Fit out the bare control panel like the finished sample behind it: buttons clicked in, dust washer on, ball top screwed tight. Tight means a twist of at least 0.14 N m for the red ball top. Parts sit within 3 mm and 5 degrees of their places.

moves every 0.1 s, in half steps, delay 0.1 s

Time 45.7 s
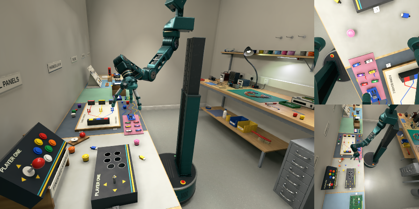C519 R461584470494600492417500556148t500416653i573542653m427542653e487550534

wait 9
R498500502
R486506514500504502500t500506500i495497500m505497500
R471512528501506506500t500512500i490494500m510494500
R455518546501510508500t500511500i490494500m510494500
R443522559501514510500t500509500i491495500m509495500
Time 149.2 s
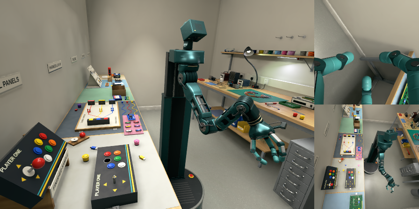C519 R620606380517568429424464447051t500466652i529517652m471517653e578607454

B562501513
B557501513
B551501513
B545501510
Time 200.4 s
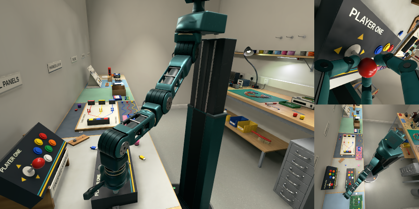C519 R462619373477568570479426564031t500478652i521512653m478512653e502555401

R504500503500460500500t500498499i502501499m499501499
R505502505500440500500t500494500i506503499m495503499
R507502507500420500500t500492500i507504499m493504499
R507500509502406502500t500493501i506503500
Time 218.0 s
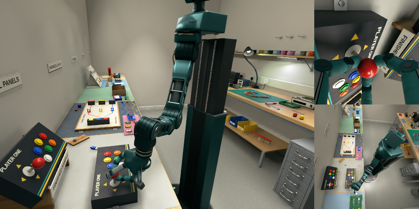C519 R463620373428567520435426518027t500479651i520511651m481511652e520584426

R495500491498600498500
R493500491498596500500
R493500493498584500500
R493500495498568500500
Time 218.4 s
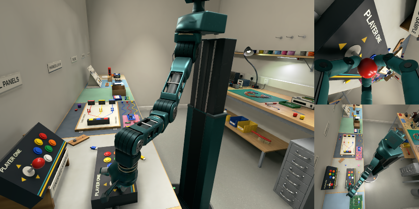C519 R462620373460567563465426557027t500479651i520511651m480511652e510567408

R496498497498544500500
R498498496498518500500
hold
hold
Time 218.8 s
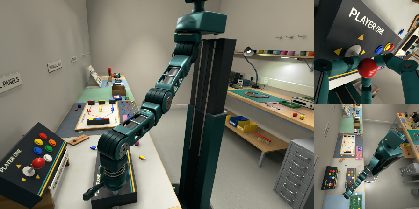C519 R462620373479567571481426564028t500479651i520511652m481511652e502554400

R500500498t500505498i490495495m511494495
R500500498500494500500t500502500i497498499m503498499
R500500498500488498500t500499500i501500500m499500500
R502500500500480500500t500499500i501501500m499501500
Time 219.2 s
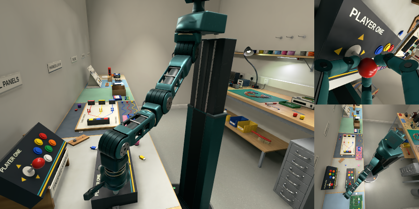C519 R462619373477567570480426564029t500478651i521512652m480512652e503555401

R502500502500462500500t500498500i501501500m499501500
R504500503500440500500t500497500i502501500m499501500
R507500507500420500500t500493500i505503500m495503499
R505500509500404500500t500493501i505503500m494504500
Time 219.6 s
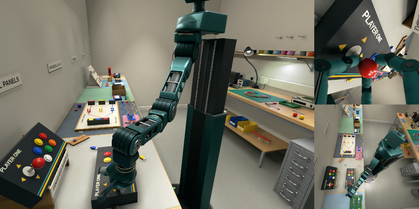C519 R463619372454568558459427554035t500475651i523513652m477513653e509566407

R505502511502396500500i504503500
R504502514502394502500t500497501
R502502514502394502500m499500500
R499500512502394500500
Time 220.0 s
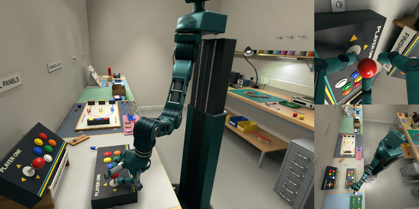C519 R463619373427568509433426509047t500469652i527516652m471516652e519583425

R497500510500392500500t500499500
R495500509500392500500i501500500
R493500507500392502500
R493502505502392502500
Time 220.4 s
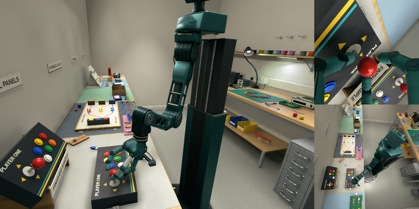C519 R463619374443568453447426458048t500468652i528516652m472516652e522591443

R490502503502392502500
R490500501500392500500
R490500499500392500500
R490500499500392502500
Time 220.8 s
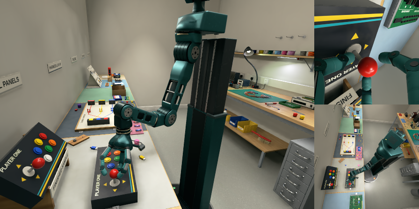C519 R462619374495567426494426433048t500468652i528516652m472516652e514590445

R492500497500392502500
R493500495500392500500
R493500493502394502500
R493500493500398502500
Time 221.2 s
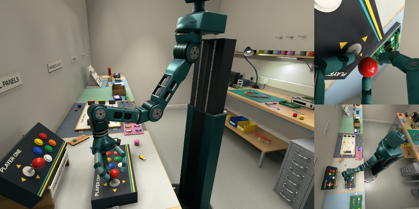C519 R461619374550567445545426450048t500468652i528516652m472516652e496579436

R497500494500412502500
R502500496502428502500
R502500500502456502500
R502500502500482500500
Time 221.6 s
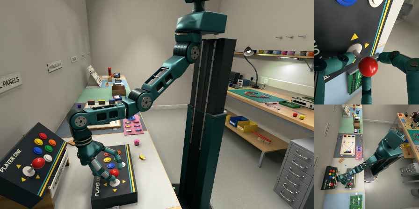C519 R461619373572567484566426485048t500468652i528516652m472516652e483561422

hold
hold
R500502500500504500500t500501500i499499500m501499500
R500502500500506500500t500507500i494497500m506497500
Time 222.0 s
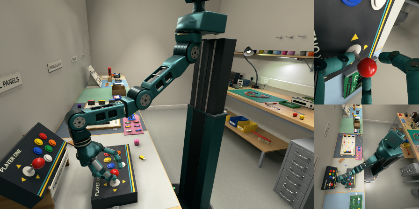C519 R461619374573567487566426488048t500468652i528516652m472516652e482558420

R500500500500508500500t500505500i496498500m504498500
R500500502500510500500t500504499i495497498m505497498
R500500502500514500500t500501500i499499500m501499500
R500500502500522500500t500504501i497498501m503498501
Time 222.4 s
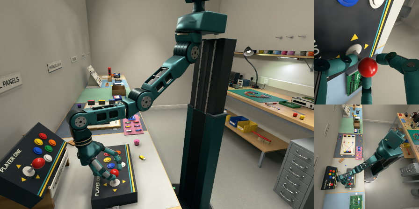C519 R461620374572567482565426483037t500473652i523513651m477514651e483560422

R502500504500540500500t500503501i498499501m502499501
R505500505500560500500t500504500i496498500m504498500
R507500507500580500500t500503498i496498498m504498498
R507500507500596498500t500507497i490494496m509495496
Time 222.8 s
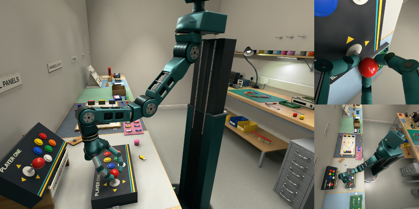C519 R461619374560568458555427461031t500477652i522513653m479512652e488570429

R509500507500604498500t500511495i484491492m515492492
R509500505500606498500
R510500503500606500500
R510500501500606500500m514492493
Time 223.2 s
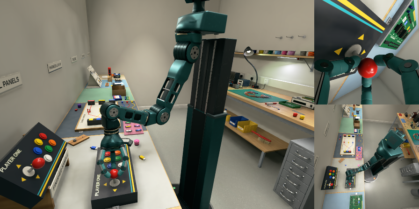C519 R462620374513568428512427433027t500479651i520511651m480511651e505585441

R510500499498606498500t500507497i489494495m512493495
R510500497498606498500t500506498i490495496m510494496
R507500495500606498500t500507497i489494495m512493495
R507500493500606498500t500509496i487493494m514492493
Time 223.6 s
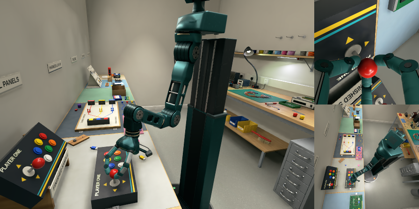C519 R463620374457568440460426445028t500479651i520512652m480512652e520591446

R505500491500606500500t500510496i486492493
R503500490498606500500
R501500490498606500500
R499500488498606498500
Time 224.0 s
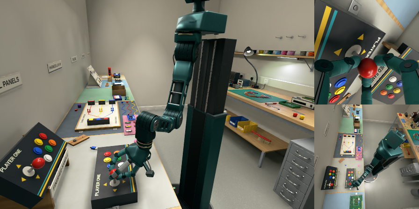C519 R463620374427567490433426490027t500479651i520511651m480511652e522589436

R497500488498606498500
R495500489498606500500
R493500491498602500500
R493500491498596500500
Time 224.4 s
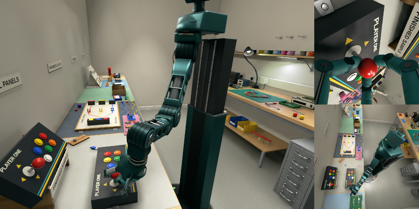C519 R463620373441567545447426541027t500479651i520511651m480511652e515577416

R493500493498584500500
R493500495498568500500
R496500497498544500500
R498500498498518500500
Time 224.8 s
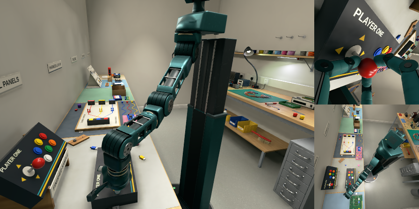C519 R462620373476567570478426563027t500479651i520511651m480511652e504558402

hold
hold
R500500498500496500500t500507497i490495496m510494495
R500500498500494500500t500502499i497498499m503498499
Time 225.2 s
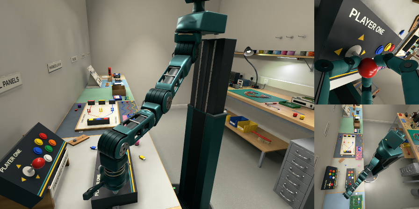C519 R462620373479568571481426565027t500479651i520511651m480511652e502554400

R500500500500488500500t500499500i501500500m499500500
R502500500500480500500t500499500i501501500m499501500
R502500502500462500500t500498500i501501500m499501500
R504500503500442500500t500498500i502501500m499501500
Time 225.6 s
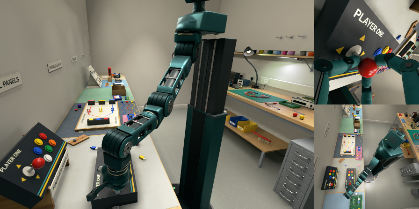C519 R462619373470568567474427563032t500478652i522512652m478513652e504558402

R507502507502422500500t500493500i505503500m495503500
R507502511502406500500t500492501i506503500m494504500
R505502511502396500500t500493501
R503500512500392502500m498501500
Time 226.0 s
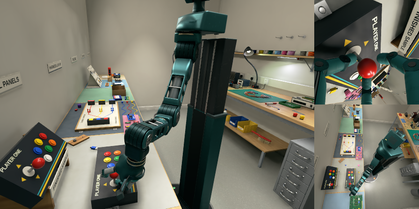C519 R463620373437568537442427535044t500470652i526515652m473516652e514575415

R502500514500392502500
R500500514502392500500t500499500
R497500510502392500500
R495502509502392502500i501500500
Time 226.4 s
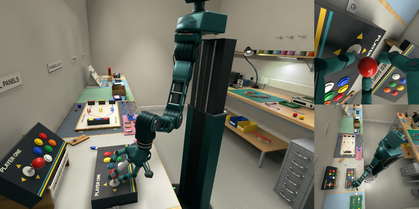C519 R463619374430568479435427482048t500468652i528516652m471516652e522589435

R493502505500394502500
R493500505500394500500
R492500503500394500500
R490500501500392502500
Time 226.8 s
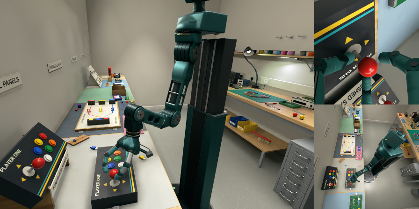C519 R462620374466568435467426441048t500468652i528516652m472516652e520591446

R490500499500388502500
R490500499502388502500
R490500497502390500500
R491500495500390500500
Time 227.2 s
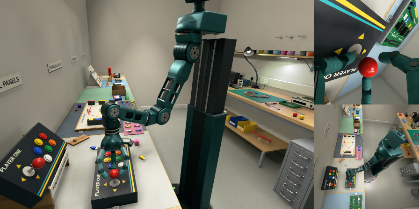C519 R461620374525568431522426436048t500468652i528516652m472516652e505586442

R493500493500394502500
R495500493500402502500
R499500494500412502500
R502500496500426502500
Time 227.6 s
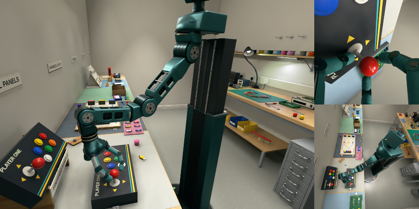C519 R461619374567567467560426470048t500468652i528516652m472516652e488570428

R502502496502442502500
R502502498502466500500
R500502500500488500500
R500502502
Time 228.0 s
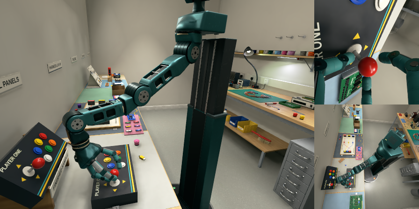C519 R461619374574567494567426493048t500468652i528516652m472516652e480553418

hold
hold
R500500500500502500500t500502500i499499500m502499500
R500500500500504500500t500508500i494496500m507496500
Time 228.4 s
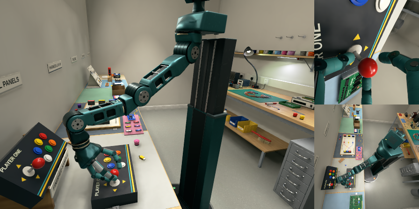C519 R461620374573568493567426493048t500468652i528516652m472516652e480553418

R500500500500506500500t500512500i490494500m510494500
R500500502500510500500t500512500i490494500m510494500
R500500504500516500500t500502499i498499499m503498499
R500500504500524500500t500506497i490494495m510494495
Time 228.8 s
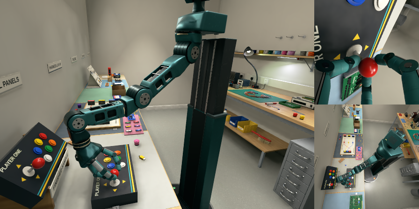C519 R461620374573568489567426489030t500479653i521512653m479512653e481556419

R502500504500540500500t500513492i481489489m519489488
R503500506500558500500t500514493m520489489
R503500508500578498500t500515493i480489489m521488488
R503498508500596498500t500517491i477487486m524486485
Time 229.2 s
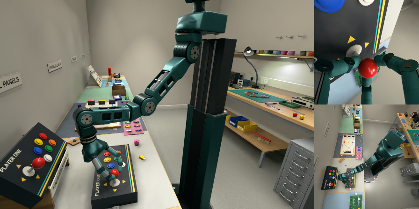C519 R462620374564568464559427466027t500480651i520511651m481511652e487568427

R507498507500604500500
R509498505500608500500
R508498503500608498500t500517492i477487487
R510498501498608498500t500512495i483491492m518489490
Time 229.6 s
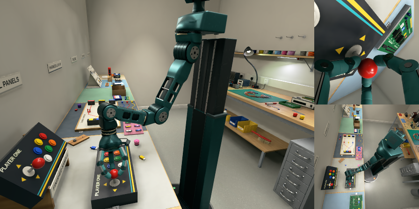C519 R462620374519568429518427434026t500480651i519511651m481511651e503584440

R510498499498608500500t500511495i485491493m517490491
R510498497500608498500
R509498495500608498500
R507498493498608500500
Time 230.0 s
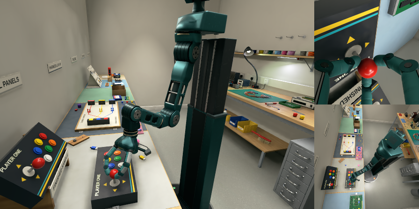C519 R463620374461568438464427442027t500480651i520511651m480511652e519591446

R505498491498610500500t500512495i484491492m519489490
R503498492498610498500t500514493i482490490m521487487
R503498492498612498500t500517492i480489489m524485485
R499500492498612500500t500518491i480489489m526484483
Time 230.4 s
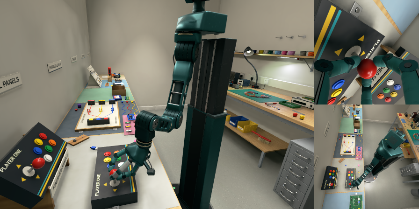C519 R463620373428567485434426486027t500479651i518510650m479512653e522589437

R499498492500610500500i481490490m526484482
R500498496500612498500i484491493
R502498500498608498500i488494495m528482481
R502498498498602500500i487493494m527482481
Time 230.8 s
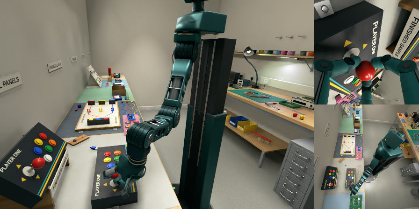C519 R461620373439567542445426538025t500479651i515509649m478513653e516578417

R502498498498590500500i486493494m527482481
R500498496498574500500i483491491m527482480
R500498498498554500500i482491491m526482482
R504496498498528500500i483491491m526482481
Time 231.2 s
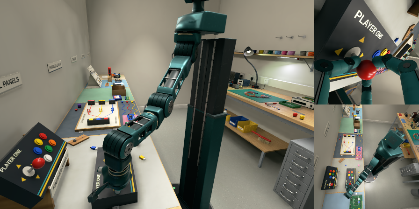C519 R462620373473567569476426563026t500480651i517510650m478512653e505559403

Rt499517492i482491492m527481481
Rt499516492i483492492m527481481
Rt499516492i483492492m528480480
Rt500509496i490495496m516488491
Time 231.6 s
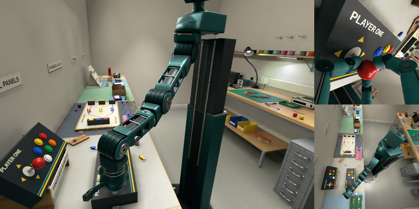C519 R462620373477567570480426564026t500480651i517510650m478513653e502555401

Rt500501500i499499500m502499500
Rt500499500i501500500m499500500
Rt500499500m499501500
Rt500498499i500500499m498501499
Rt500498499i500500499
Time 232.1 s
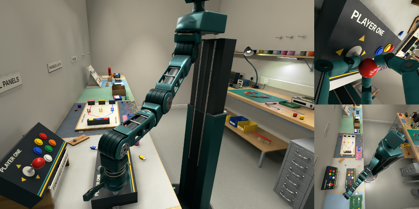C519 R462620372477567570481426565032t500478651i521512651m477514653e503555400

R498500504500502498500t500491500i506503499m494504499
Rt500485501i513508500m490506499
Rt500481502i520512501m487508500
Rt500481501i519511502m485509500
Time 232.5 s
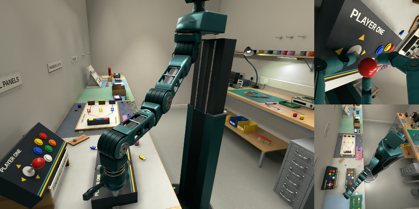C519 R462619373479568570481426565052t500467652i529517651m469518652e502554400

Ri511506501
Rt500493500
Rt500493500
Rt500493500
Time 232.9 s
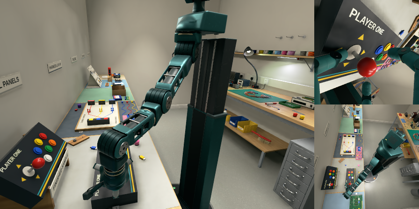C519 R462619373479568570481426565080t500455652i543525652m457525652e502554400

Rt500492500
Rt500492501
Rt500491501
Rt500491501
R500504498t500490501
Rt500490501
R502504496t500489501
R502502496
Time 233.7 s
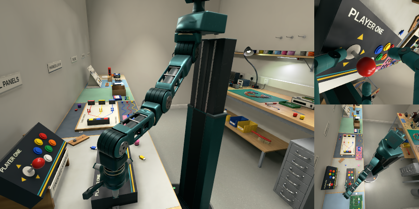C519 R462619373479568570481426565081t500453652i543525652m457525652e502554400

R503496490t500488501
R508484479
R517464470504500502500t500490500
R526442467508500503500t500497499e506420453
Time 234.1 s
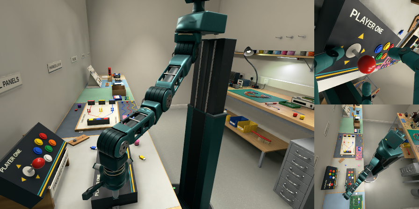C519 R463617371479568570481426565087t500445653i543525652m457525652e502551398

R533428476515500504500t500506499e515422456
R538426497521500506500t500508500e526478481
R538438514521500506500t500507500
R529456521517500506500
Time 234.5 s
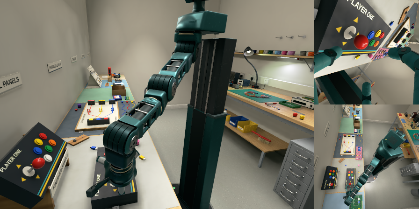C519 R470603366477559577483419557086t500446652i543525652m457525652e505540391

R516474518513500505500
R507490509508500501500
hold
R500500502
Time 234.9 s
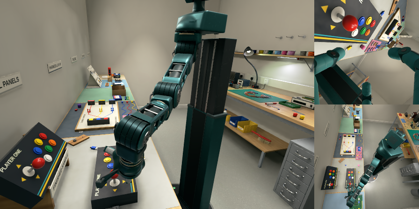C519 R474596369475551582485414549084t500450652i543525652m456525652e509545392

hold
hold
hold
hold
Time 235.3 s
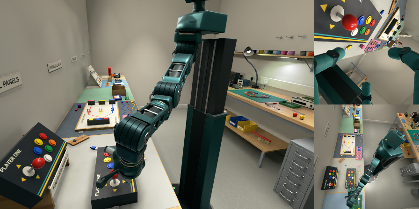C519 R474596370475551582485414549084t500450652i543525652m456525652e509545392

hold
hold
hold
hold
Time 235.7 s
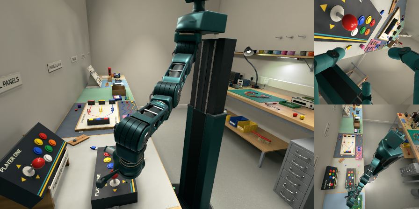C519 R474596370475551582485414549084t500450652i543525652m456525652e509545392

hold
hold
hold
hold
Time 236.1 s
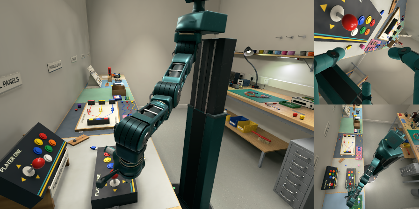C519 R474596370475551582485414549084t500450652i543525652m456525652e509545392

done
